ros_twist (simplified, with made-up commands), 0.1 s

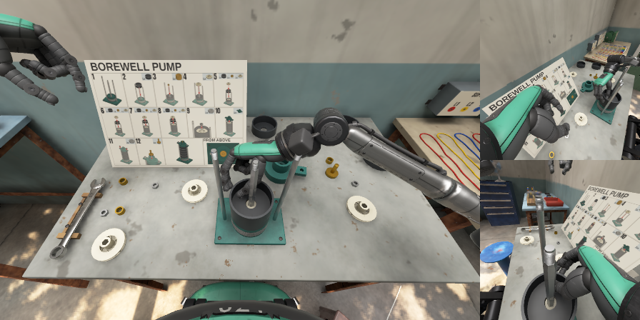R 332 12 119, -42 35 -84, 57 82 6, 16, tips 15 31 124, 24 62 125, 7 62 126, -10 40 64, -22 40 58. L 403 289 310, -32 -44 -84, -82 57 1, 17, tips 15 -25 124, 15 -70 126, 6 -44 74, -10 -40 66, -21 -39 60. Base. Head 0 45. Camera 125 0 473, 63 0 -78, 0 -100 0

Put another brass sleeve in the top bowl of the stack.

right_twist: {linear: {x: 0.000, y: 0.000, z: 0.000}, angular: {x: 0.00, y: 0.00, z: 0.00}}
right_gripper: {position: 0.016}
right_thumb: {thumb_x: 0.000, thumb_y: 0.000, thumb_z: 0.000}
right_index: {index_x: 0.000, index_y: 0.000, index_z: 0.000}
right_middle: {middle_x: 0.000, middle_y: 0.000, middle_z: 0.000}
right_ring: {ring_x: 0.000, ring_y: 0.000, ring_z: 0.016}
right_little: {little_x: 0.000, little_y: 0.000, little_z: 0.000}
left_twist: {linear: {x: 0.000, y: 0.000, z: 0.000}, angular: {x: 0.00, y: 0.00, z: 0.00}}
left_gripper: {position: 0.017}
left_thumb: {thumb_x: 0.000, thumb_y: 0.000, thumb_z: 0.000}
left_index: {index_x: 0.000, index_y: 0.000, index_z: 0.000}
left_middle: {middle_x: 0.000, middle_y: 0.000, middle_z: 0.000}
left_ring: {ring_x: 0.000, ring_y: 0.000, ring_z: 0.000}
left_little: {little_x: 0.000, little_y: 0.000, little_z: 0.000}
cmd_vel: {linear: {x: 0.000, y: 0.000}, angular: {z: 0.00}}
head: {pan: 0.00, tilt: 0.00}
